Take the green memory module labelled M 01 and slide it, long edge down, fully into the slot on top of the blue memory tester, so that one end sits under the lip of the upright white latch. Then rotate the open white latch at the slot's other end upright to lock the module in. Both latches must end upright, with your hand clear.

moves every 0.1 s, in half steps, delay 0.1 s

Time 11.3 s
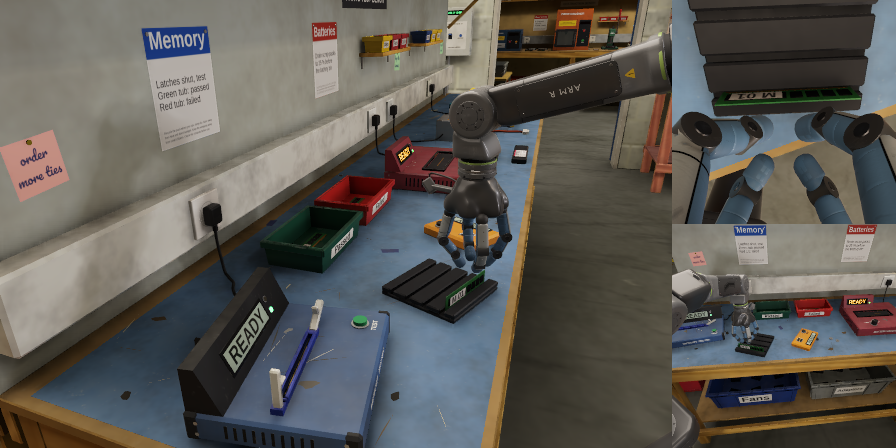C522 R557598441503600500600497499027t500478647i522500646m500522646r478500646e622515383

R503496501500496504500
hold
R500498500499498503500
hold
hold
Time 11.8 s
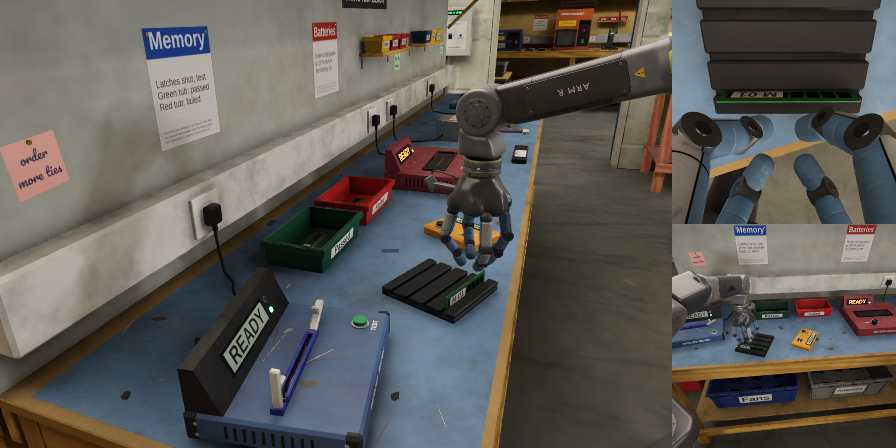C522 R557598441500600500600500502027t500478647i522500646m500522646r478500646e624515382

R494516506
R490532510
R487548514
R489550513
R491546509
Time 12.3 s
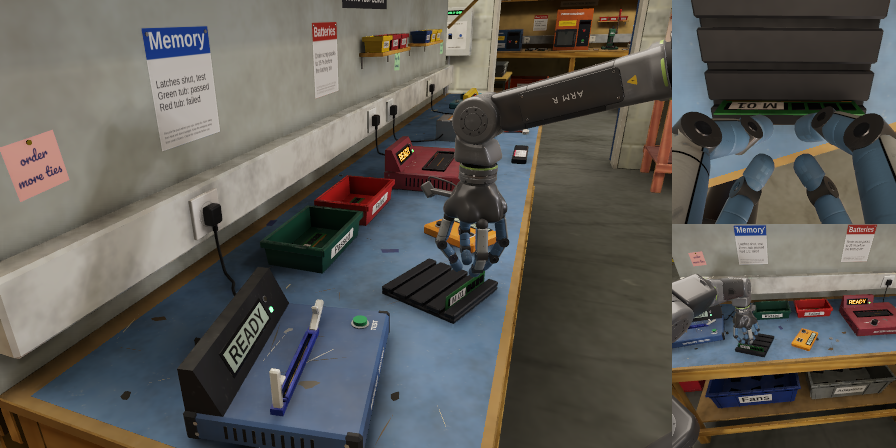C522 R555602442500600500600500502027t500478647i522500646m500522646r478500646e624517385

R494538506
R498532501
R500526500
R500518500
hold
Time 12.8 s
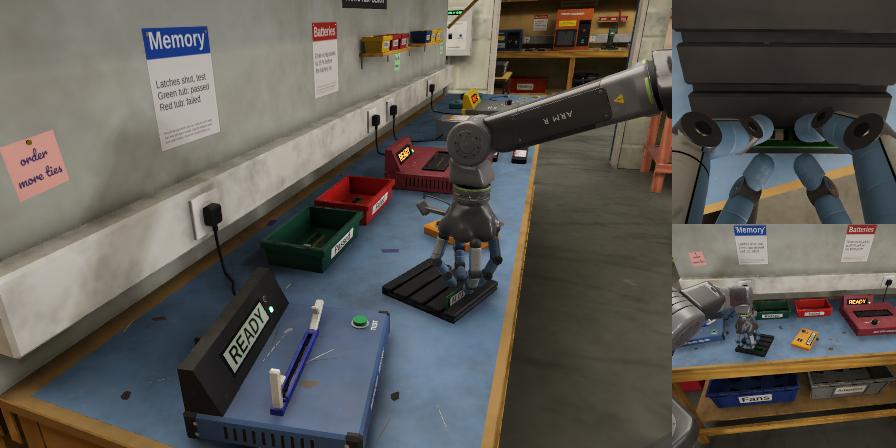C522 R554611443500600500600500502027t500478647i522500646m500522646r478500646e623520390

R500502500
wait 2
Rt500505500i495500500m500495500r505500500
hold
Rt500505500
Rt500505500i495500500m500495500r505500500
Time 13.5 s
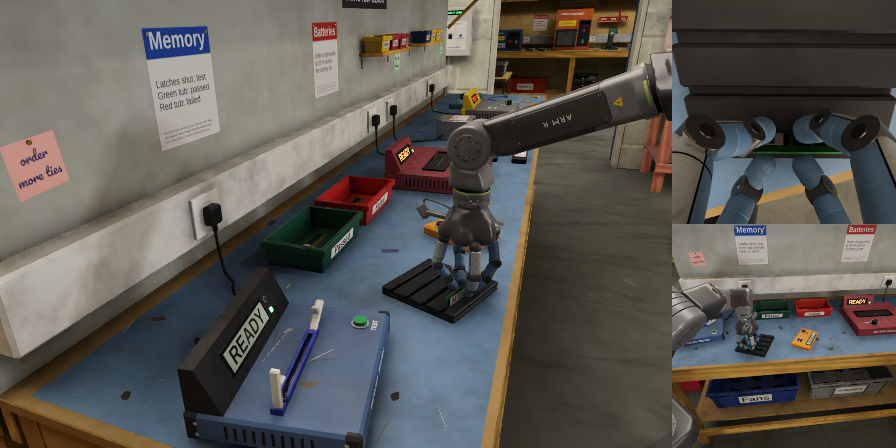C522 R554612443500600500600500502021t500482647i519500647m500519647r481500647e623520390

Rt500505500i495500500m500495500r505500500
Rt500505500i495500500m500495500r505500500
Rt500505500i495500500m500495500r505500500
Rt500502500i495500500m500495500r505500500
Rt500500499i497500500m500499500r500500499
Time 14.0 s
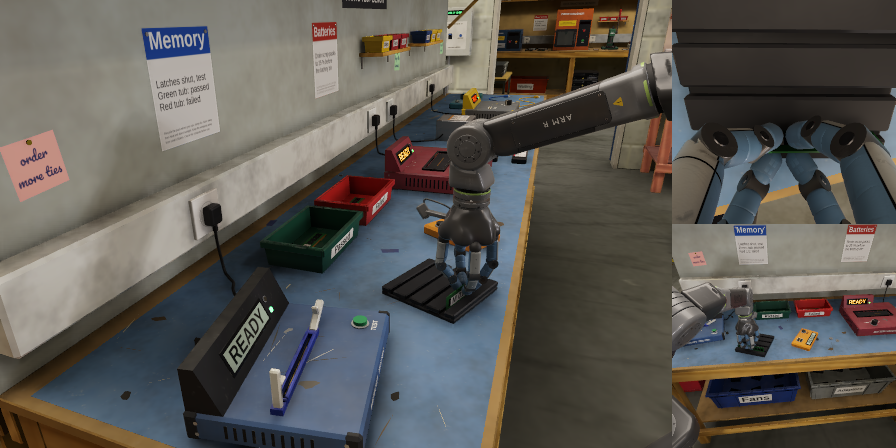C522 R554612443500600500600500502009t500488647i513500647m500513647r487500647e623520390

Rt500510494i486500492m500486492r514499492
Rt500520487i474501481m501473481r527499481
Rt500526482i466501472m501465472r535499473
R500490500t500524483i468501474m502467474
R500470500t500523484i469501475
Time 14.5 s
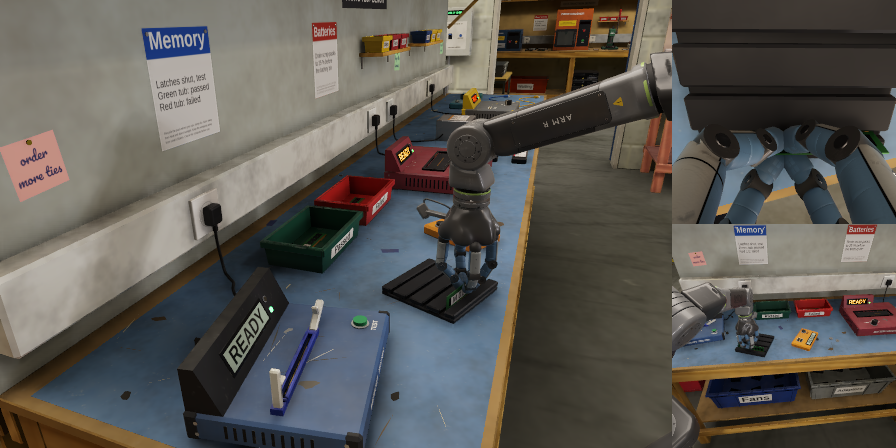C522 R554612443500600500600500502002t500491645i508499645m499510645r490501645e623520390

R495446496500498500500r532497475
R489426488501494502500
R474414473503490505500
R461408458505484509500
R446412443507480512500e512478464
